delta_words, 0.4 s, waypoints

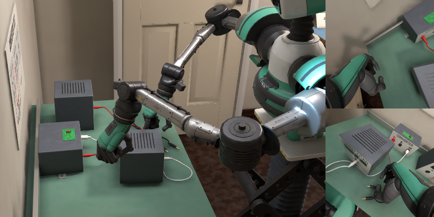R 30 861 1349, 28 95 -15, -90 20 -39, 9, tips 18 29 107, 18 65 108, 6 43 74, -10 40 66, -21 39 59. L -88 755 1044, 32 94 13, 86 -34 37, 10, tips 17 -29 107, 17 -65 108, 7 -44 74, -10 -40 66, -21 -39 60. Base. Camera 1710, 2 49 87, 100 -5 0

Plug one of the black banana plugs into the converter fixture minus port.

R right 8 down 53 away 9 tipaway 2 ccw 15 tipleft 7 close 1t500500500i500500500m500500500r500500500l500500500 L right 0 open 1t500500500i500500500m500500499r500500500l501500499 B500500500
